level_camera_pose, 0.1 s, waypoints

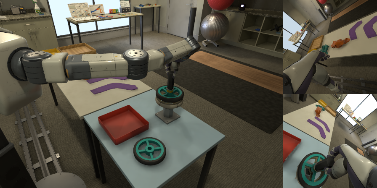R 172 458 930, 0 100 1, -44 -1 90, 29, tips 15 25 124, 24 68 125, 6 68 125, -10 43 56, -22 42 51. L -867 368 1180, 0 100 0, -40 0 -92, 96, tips 15 12 123, 21 -106 124, 4 -106 125, -13 -107 122, -28 -104 102. Base. Camera 765, 0 54 84, 100 0 0
R543614482500600501456499590029t500500500i500500500m500500500r500500500l500500500 L283592545500600500460500408096t500500500i500500500m500500500r500500500l500500500 B500500500

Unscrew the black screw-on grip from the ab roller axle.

R543615482500600500455500590039t500494500i500506500m500506500r500499501l501499500
